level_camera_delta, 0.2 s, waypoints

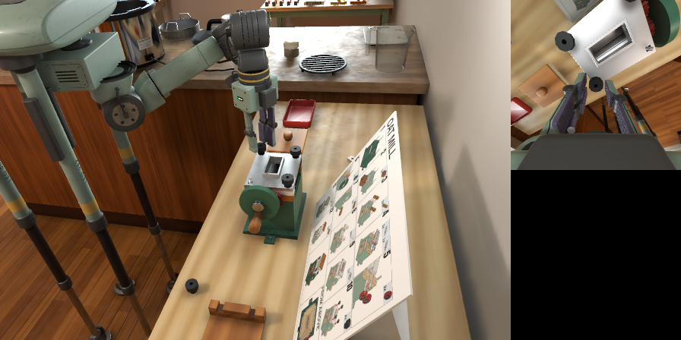R -31 470 739, 0 100 0, -73 0 -68, 31. Base. Camera 645, -5 60 80, 100 9 0

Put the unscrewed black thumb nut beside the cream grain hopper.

R500500500500560500500
